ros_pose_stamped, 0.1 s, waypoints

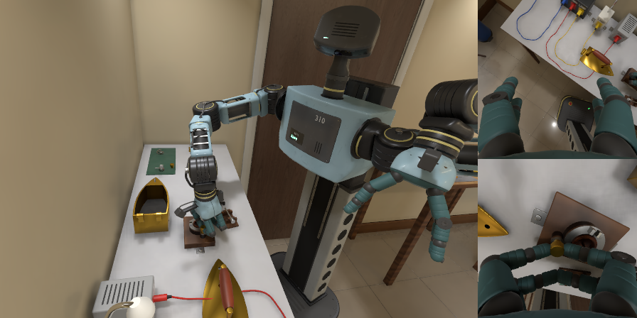R 448 -9 38, -13 -1 -99, 8 -100 0, 10, tips 19 -13 107, 19 13 108, -19 5 102, -19 -5 102. L 316 376 317, 42 8 -90, 27 -96 4, 112, tips 19 66 131, 19 -66 131, -19 -66 131, -19 66 131. Base. Camera 720 496 583, -51 -73 -46, -84 53 10
right_pose: {position: {x: 0.4485, y: -0.0087, z: 0.0378}, orientation: {x: 0.997, y: 0.038, z: -0.064, w: 0.002}}
right_gripper: {position: 0.0103}
right_thumb: {thumb_x: 0.0186, thumb_y: -0.0133, thumb_z: 0.1074}
right_index: {index_x: 0.0186, index_y: 0.0133, index_z: 0.1077}
right_middle: {middle_x: -0.0186, middle_y: 0.0045, middle_z: 0.1018}
right_ring: {ring_x: -0.0186, ring_y: -0.0048, ring_z: 0.1016}
left_pose: {position: {x: 0.3160, y: 0.3764, z: 0.3174}, orientation: {x: -0.966, y: -0.135, z: -0.222, w: 0.012}}
left_gripper: {position: 0.1117}
left_thumb: {thumb_x: 0.0186, thumb_y: 0.0661, thumb_z: 0.1310}
left_index: {index_x: 0.0186, index_y: -0.0661, index_z: 0.1310}
left_middle: {middle_x: -0.0186, middle_y: -0.0661, middle_z: 0.1310}
left_ring: {ring_x: -0.0186, ring_y: 0.0661, ring_z: 0.1310}
base: {forward: 0.0000, left: 0.0000, turn_left: 0.000}

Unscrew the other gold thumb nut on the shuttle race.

right_pose: {position: {x: 0.4484, y: -0.0091, z: 0.0397}, orientation: {x: 0.997, y: 0.040, z: -0.065, w: 0.003}}
right_gripper: {position: 0.0000}
right_thumb: {thumb_x: 0.0186, thumb_y: 0.0032, thumb_z: 0.0950}
right_index: {index_x: 0.0186, index_y: -0.0092, index_z: 0.0863}
right_middle: {middle_x: -0.0186, middle_y: -0.0085, middle_z: 0.0918}
right_ring: {ring_x: -0.0186, ring_y: 0.0077, ring_z: 0.0921}
left_pose: {position: {x: 0.3160, y: 0.3765, z: 0.3173}, orientation: {x: -0.966, y: -0.135, z: -0.222, w: 0.013}}
base: {forward: -0.0001, left: -0.0003, turn_left: 0.000}
